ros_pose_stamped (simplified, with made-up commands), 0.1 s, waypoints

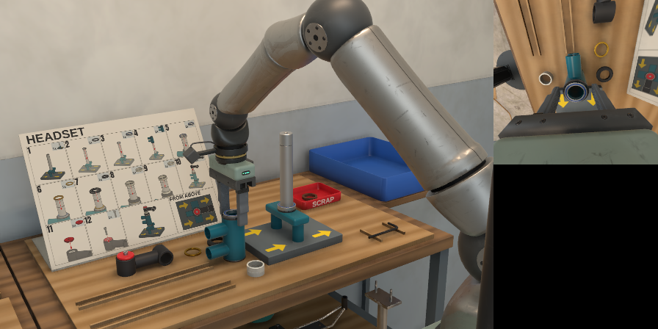R 589 110 112, 0 0 -100, 100 1 0, 62. Camera -395 664 581, 82 -49 -30, -52 -85 -3
pose: {position: {x: 0.5886, y: 0.1102, z: 0.1121}, orientation: {x: 0.703, y: 0.711, z: -0.001, w: 0.001}}
gripper: {position: 0.0617}

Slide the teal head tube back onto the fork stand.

pose: {position: {x: 0.5881, y: 0.1105, z: 0.1131}, orientation: {x: 0.704, y: 0.710, z: 0.002, w: -0.004}}
gripper: {position: 0.0377}
